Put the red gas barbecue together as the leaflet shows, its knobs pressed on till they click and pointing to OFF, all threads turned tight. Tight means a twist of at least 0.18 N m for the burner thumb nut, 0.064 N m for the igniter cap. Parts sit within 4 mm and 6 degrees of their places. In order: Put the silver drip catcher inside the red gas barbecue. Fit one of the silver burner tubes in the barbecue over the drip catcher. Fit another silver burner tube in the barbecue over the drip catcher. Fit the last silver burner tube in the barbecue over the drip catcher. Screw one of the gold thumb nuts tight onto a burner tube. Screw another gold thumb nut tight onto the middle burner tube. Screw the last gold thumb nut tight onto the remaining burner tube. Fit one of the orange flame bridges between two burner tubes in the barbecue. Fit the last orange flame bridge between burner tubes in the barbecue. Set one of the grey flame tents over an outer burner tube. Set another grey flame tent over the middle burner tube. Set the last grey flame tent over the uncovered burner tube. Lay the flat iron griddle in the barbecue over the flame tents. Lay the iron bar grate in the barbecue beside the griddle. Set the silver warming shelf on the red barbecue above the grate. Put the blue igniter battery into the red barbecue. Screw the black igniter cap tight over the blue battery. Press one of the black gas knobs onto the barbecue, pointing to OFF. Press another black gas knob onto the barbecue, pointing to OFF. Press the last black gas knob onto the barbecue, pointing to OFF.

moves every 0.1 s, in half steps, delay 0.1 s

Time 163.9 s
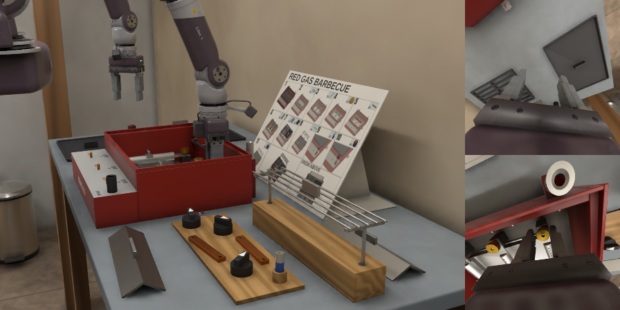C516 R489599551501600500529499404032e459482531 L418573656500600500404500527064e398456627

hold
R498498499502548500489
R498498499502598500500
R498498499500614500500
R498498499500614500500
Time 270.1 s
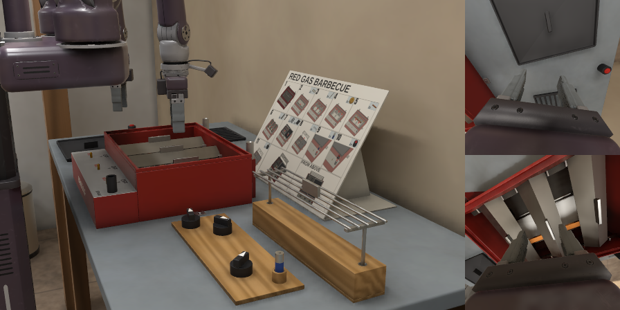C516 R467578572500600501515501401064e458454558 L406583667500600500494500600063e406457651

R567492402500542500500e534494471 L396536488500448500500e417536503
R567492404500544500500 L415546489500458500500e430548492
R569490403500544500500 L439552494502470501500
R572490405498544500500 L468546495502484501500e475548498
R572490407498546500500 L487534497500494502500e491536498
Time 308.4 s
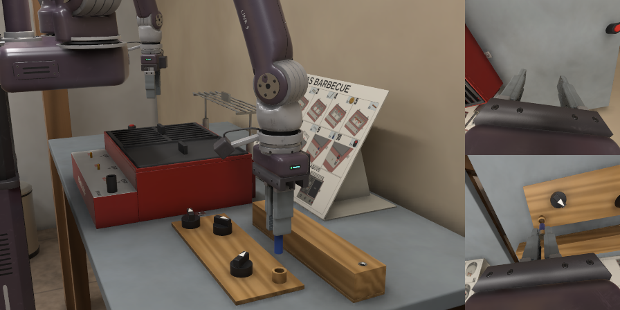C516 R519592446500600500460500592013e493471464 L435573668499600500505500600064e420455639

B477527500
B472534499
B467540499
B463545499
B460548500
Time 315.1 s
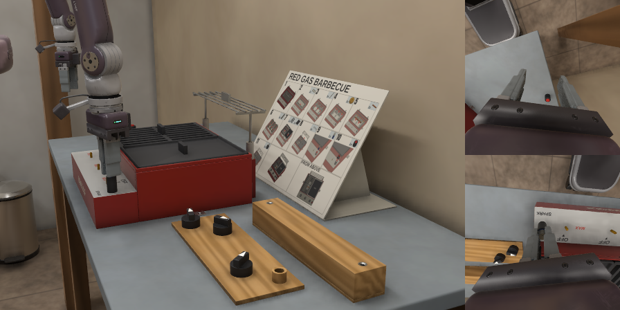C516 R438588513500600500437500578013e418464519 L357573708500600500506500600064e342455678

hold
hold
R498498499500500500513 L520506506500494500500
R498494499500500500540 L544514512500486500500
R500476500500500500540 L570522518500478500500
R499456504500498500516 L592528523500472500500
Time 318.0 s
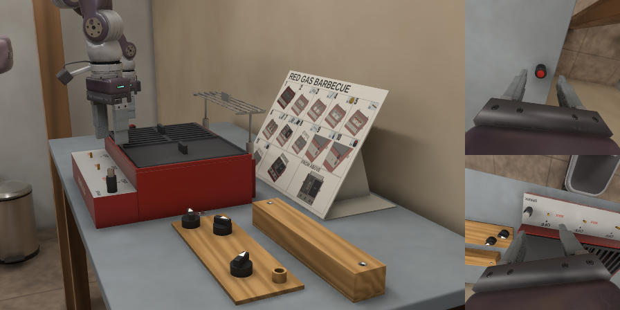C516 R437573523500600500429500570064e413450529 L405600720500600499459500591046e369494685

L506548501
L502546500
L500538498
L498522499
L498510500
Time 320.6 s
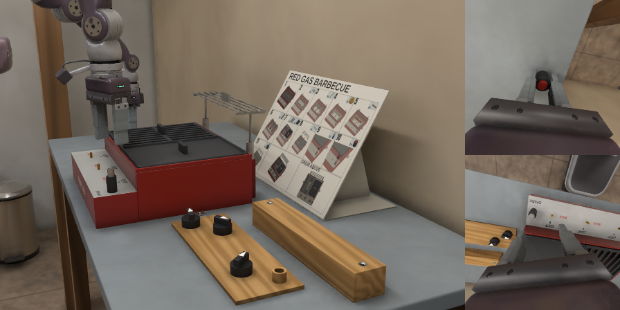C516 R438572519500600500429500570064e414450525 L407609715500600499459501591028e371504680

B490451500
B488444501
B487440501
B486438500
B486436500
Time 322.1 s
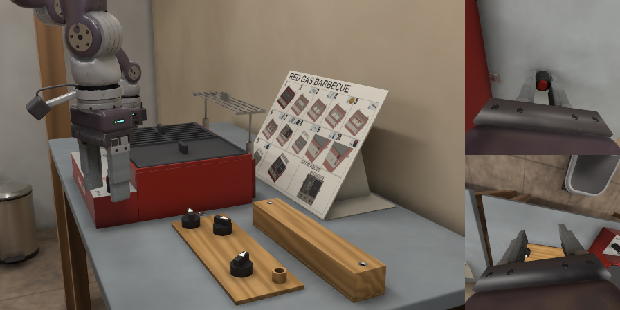C516 R454573441500600501429500570064e429450447 L423608638500600500459500591028e387504602

hold
hold
hold
L499472494500498500500
L500446490500496500500
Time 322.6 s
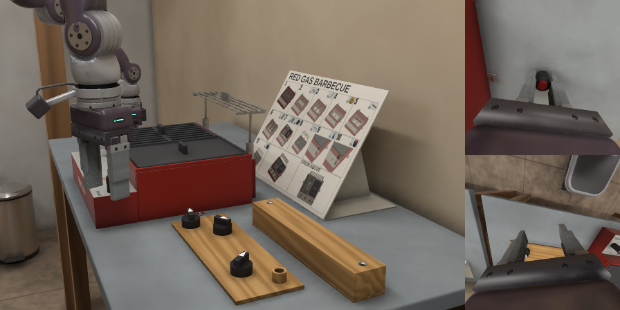C516 R453573442500600500429500570064e429450447 L422608638500600500459500591028e387504602

L500422473500486500500
L503406454500476500500
L508408428499464502500
L509422409499454502500
L510438397498448500500
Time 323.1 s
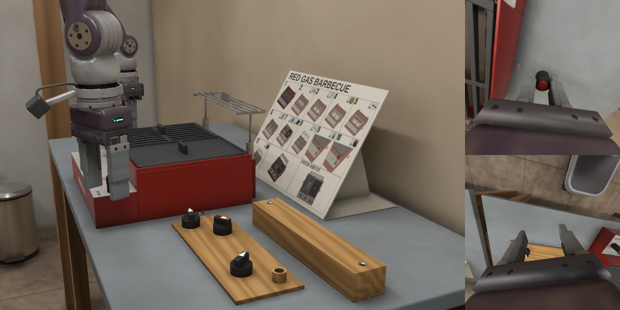C516 R453573442500600500429500570064e429450447 L424587626500600501440499580028e387481596

L510452389498446500500
L509464383498444500500
L511472382498444500500
L511480380496446501500
L511486380496446501500
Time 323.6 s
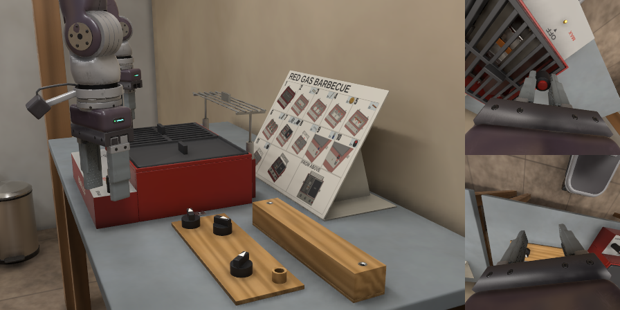C516 R453573441500600500429500570064e429450447 L428576595500600501408500540028e389464578

L512492380498446500500
L512494380500448500500
L510496378498452500500
L512496378498452499500
L512498378498452499500
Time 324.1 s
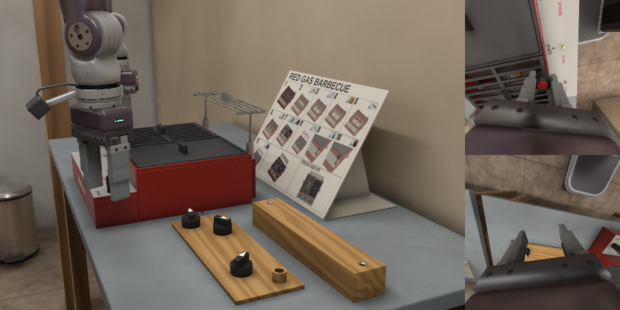C516 R453573441500600500429500570064e429450447 L432574563500600501400500493028e392460559

L511498380498452500500
L511498380498448500500
L512496380500446498500
L512498380500446498500
L509500385498448500500
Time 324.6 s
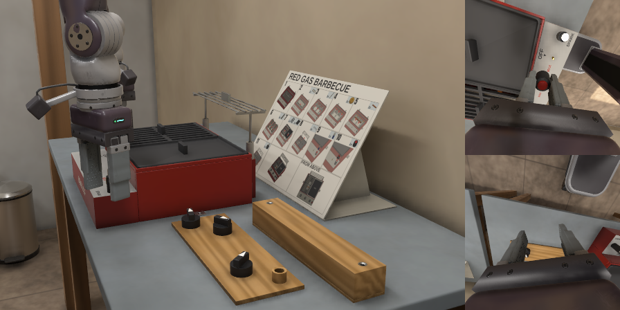C516 R453573441500600500429500570064e429450447 L436574530500600501415501447028e394461539

L508512404498454500500
L507526424498464499500
L504532456498478499500
L500530484
L497518497
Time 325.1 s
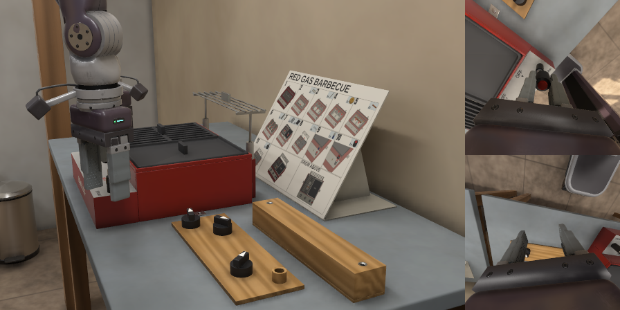C516 R453573441500600500429500570064e429450447 L438579510499600500436500423028e395469526

hold
hold
hold
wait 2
L497498503
hold
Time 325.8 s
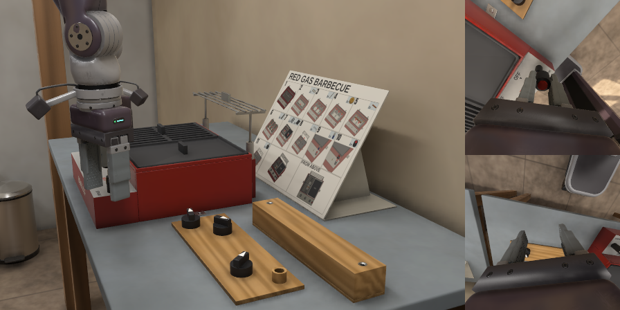C516 R453573441500600500429500570064e429450447 L438581510500600500436500423028e396471525

hold
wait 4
L497500505
L498502509
L498502511
L498502511500500498500
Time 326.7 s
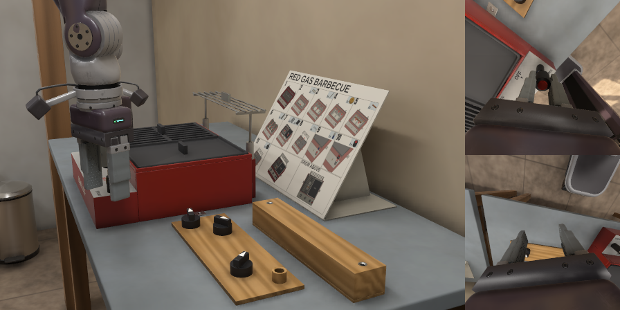C516 R453573441500600500429500570064e429450447 L438581511500600500436500423028e396471526

L498504509
L498506507
L497508503
L498508500
L498508500
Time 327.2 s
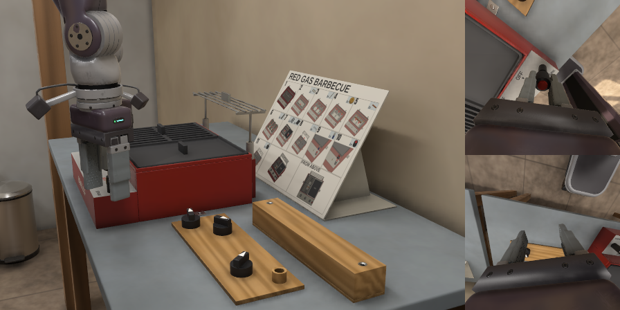C516 R453573441500600500429500570064e429450447 L438584512500600500436500423028e397472527

L499508502
L499508502
L496508501
L496508501
L498508500
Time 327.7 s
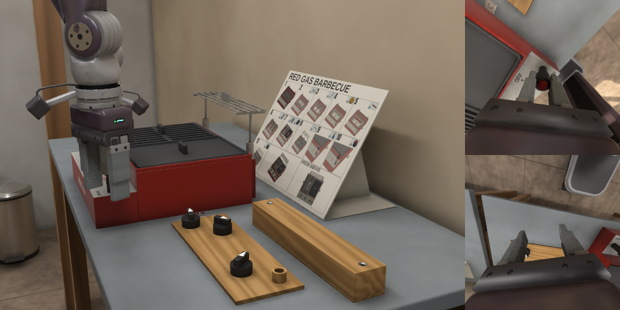C516 R453573441500600500429500570064e429450447 L438586512500600500436500423028e397474527

L498508500
L498510500
L498512500
L498498500
hold
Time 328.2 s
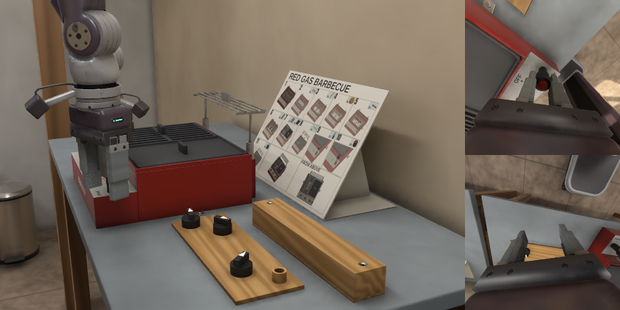C516 R453573441500600500429500570064e430450447 L438587512500600500436500423028e398475526

hold
hold
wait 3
L498500500
hold
L499500502500498498500
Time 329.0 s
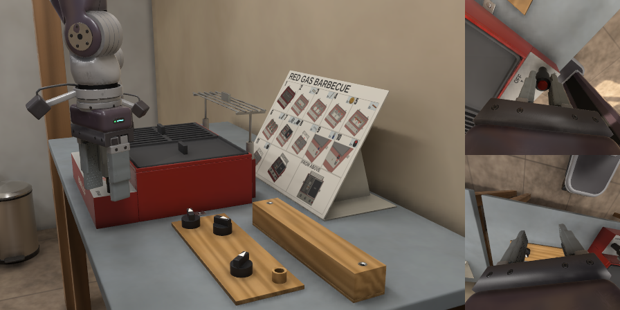C516 R453573441500600500429500570064e429450447 L438587512500600500436500423028e398475526

hold
L497500503
hold
L496500501
hold
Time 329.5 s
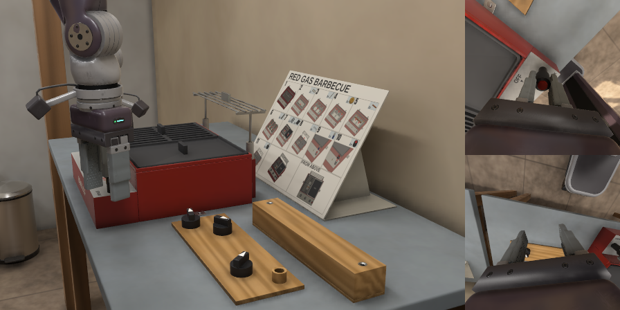C516 R453573441500600500429500570064e429450447 L438587512501600499437500422028e397475527

L496500499
hold
hold
L500498500
hold
L500500502
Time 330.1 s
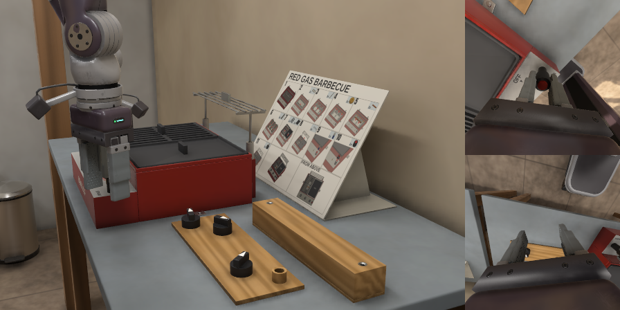C516 R453573441500600500429500570064e429450447 L438588512501600500437500422028e397475526

hold
L499498502
hold
L498500500
L498504500
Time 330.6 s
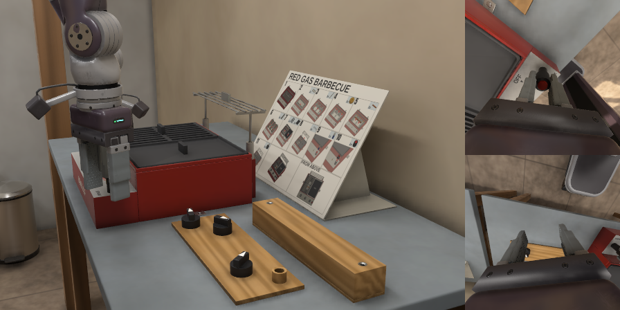C516 R453573441500600500429500570064e429450447 L438588512501600500437500422028e398475526

L498506500
L498498500
hold
hold
hold
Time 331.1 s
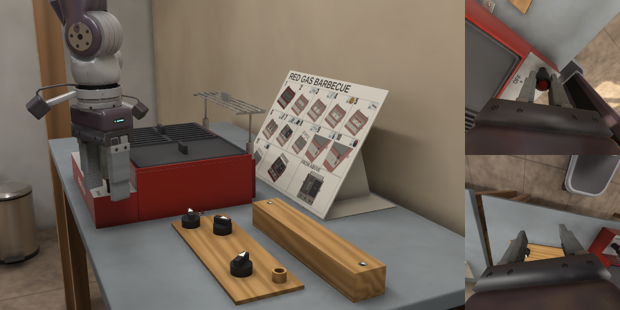C516 R453573441500600500429500570064e429450447 L438588512501600500437500422028e398475526

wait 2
L498498500500508500500
L498498500500548500500
L498498500500592500500
L498498500500610500500
L498498500500614500500
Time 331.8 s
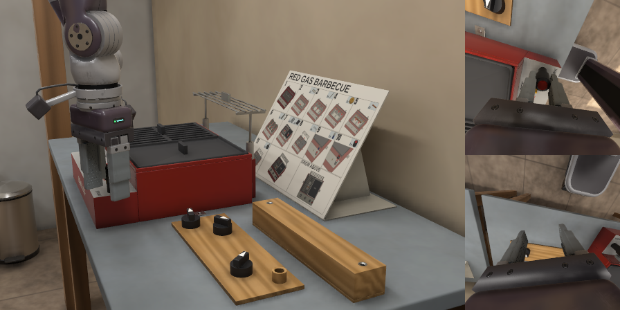C516 R453573441500600500429500570064e429450447 L438588512501600500409501459028e398475526

L498498500500614498500
L498498500500614498500
L498498500500614500500
L498498500500614498500
L498498500500614498500
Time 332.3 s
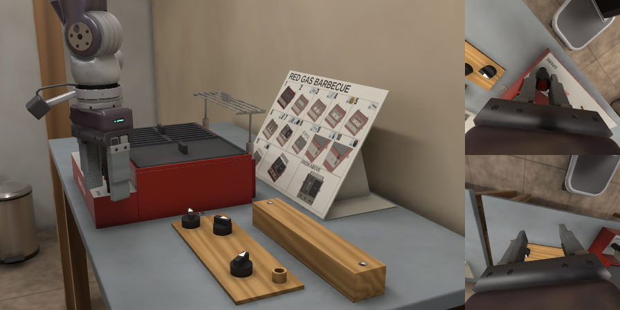C516 R453573441500600500429500570064e429450447 L438588512501600499421501562028e398475526

L498498500501614498500
L498498500500614498500
L498498500500614498500
L498498500500614498500
L498498500500610498500
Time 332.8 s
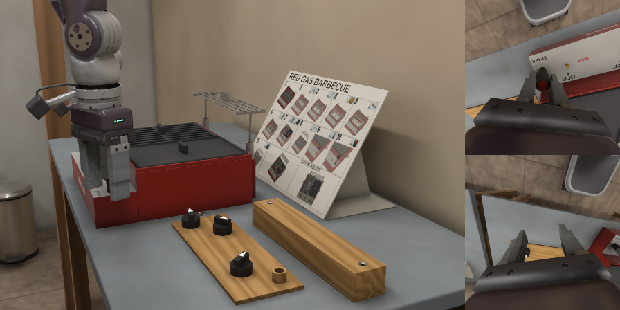C516 R453573441500600500429500570064e429450447 L438588512500600500518500598028e398475526

L498496500500582498500
L498496500500554498500
L498496500500540498500
L498496500500538498500
L498496500500538498500
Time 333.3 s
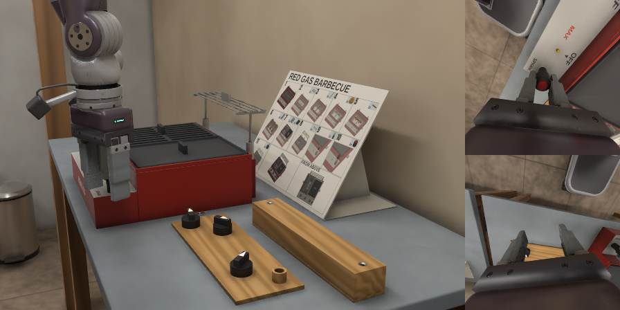C516 R453573441500600500429500570064e429450447 L438588512501600500573500569028e398475526

L498496500500542498500
L498496500500568498500
L498496500500598498500
L498496500500612498500
L498496500500614498500
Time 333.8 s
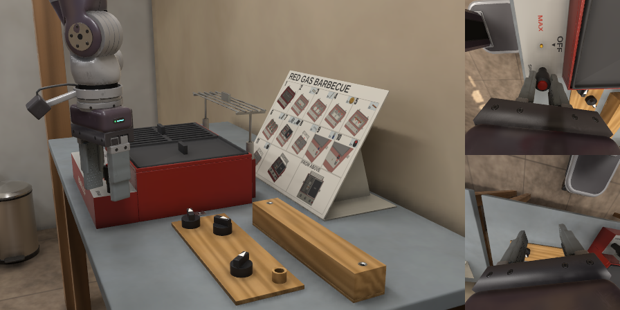C516 R453573441500600500429500570064e429450447 L438589512500600500600500509028e398475526

L498496500500614498500
L498496500500614498500
L498496500500614498500
L498496500500614498500
L498496500500614498500
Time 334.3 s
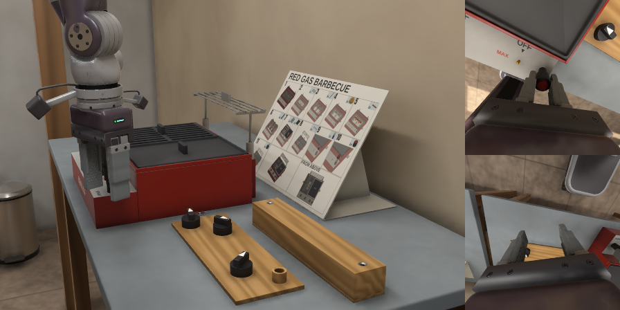C516 R453573441500600500429500570064e429450447 L438589512501600500554500416028e398475526

L498496500500608498507
L498496500498568499500
L498496500498516500510
L498496500500454500509
L497498503500408500500
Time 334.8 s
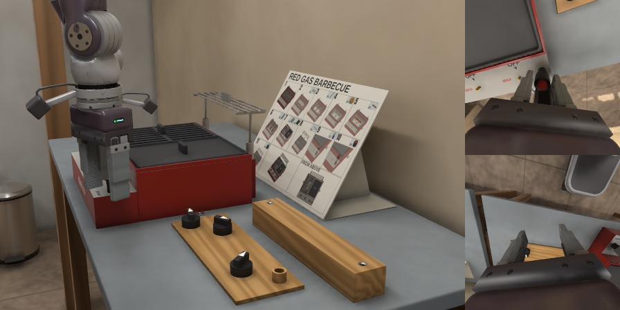C516 R453573441500600500429500570064e429450447 L438588512501600500501500400038e398475526

L498500500500388500500
L498500500500384500500
L496498501500386500500
L497498503498386500500
Re502502500 L496498501500384500500e495506503
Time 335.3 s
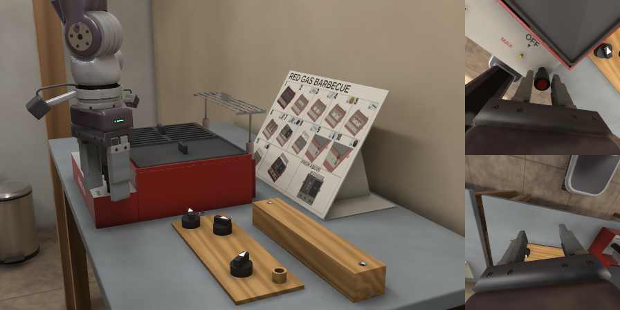C516 R453573441500600500429500570064e429450447 L438588512501600500587499451037e398475526

L496498501500384500500
L498498500500386500500
L498498500500384500500
L498498500500384500500
L498498500500386500500
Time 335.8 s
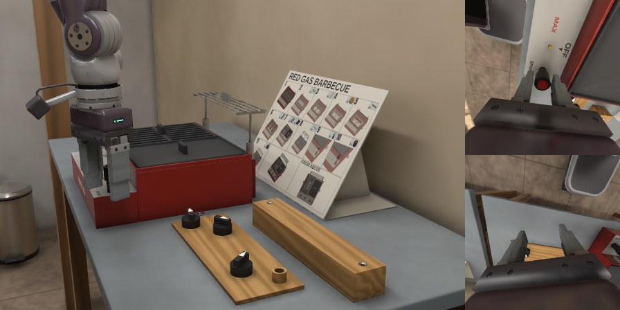C516 R453573441500600500429500570064e429450447 L438588512501600500583499556037e398476526

L499498502498386500500
L497498503498386500500
L496498501500384500500
L498500500500384500500
L498500500500386500500
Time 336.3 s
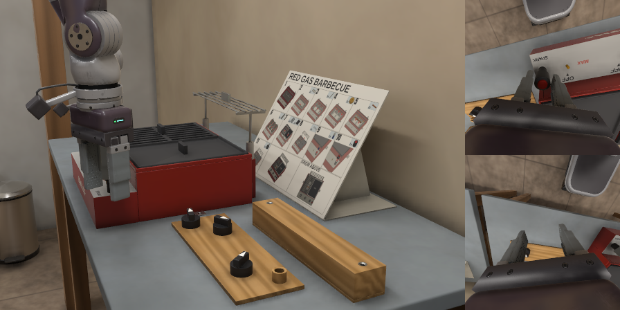C516 R453573441500600500429500570064e429450447 L438588512501600500478500597037e398475526

L496498501500386500500
L496498501498384500500
L498498500498384499500
L498498500500386500500
L498498500500386500500
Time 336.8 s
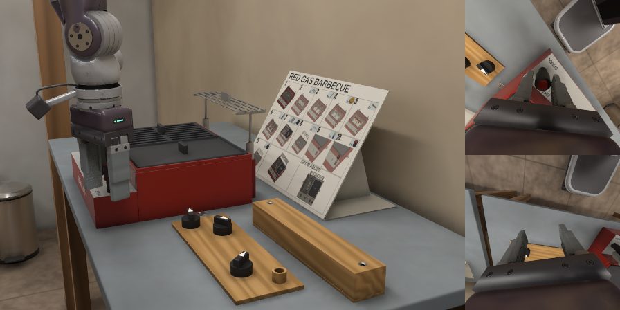C516 R453573441500600500429500570064e429450447 L438588512501600499406501535037e398475526

L498498500500384500500
L498498500500386500500
L498498500500386500500
L498498500500392498500
L497498503500434498500
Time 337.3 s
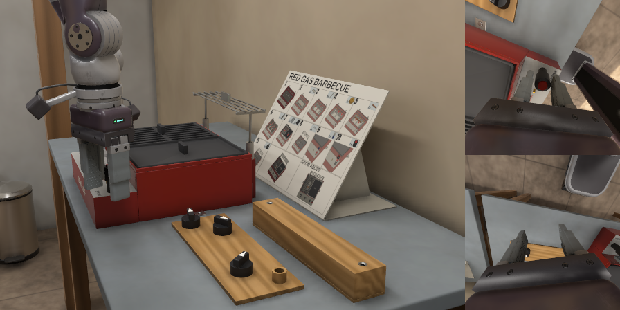C516 R453573441500600500429500570064e429450447 L438588512501600500425500434037e398475526

L497498503500478500500
L498498500
hold
L498498500500508500488
L496498501500548500500
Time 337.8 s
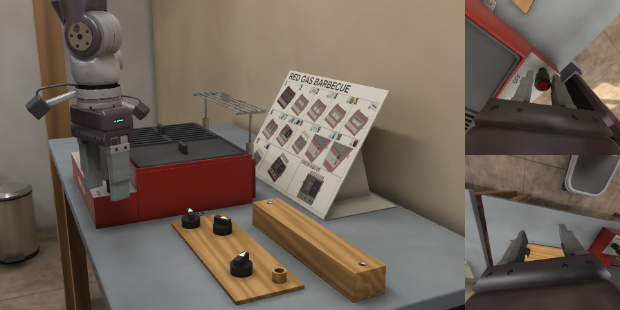C516 R453573441500600500429500570064e429450447 L438588512501600500439500421037e398475526

L498498500500592498500
L499498502500612498500
L499498502500614500500
L499496502500614500500
L499496502500616500500
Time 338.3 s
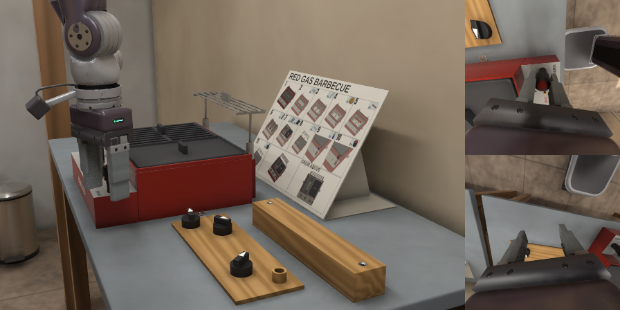C516 R453573441500600500429500570064e429450447 L438589512501600500400501498028e398475526

L499496502502616500500
L499496502500614498500
L499496502500614498500
L499496502501614498500
L500496502501616498500
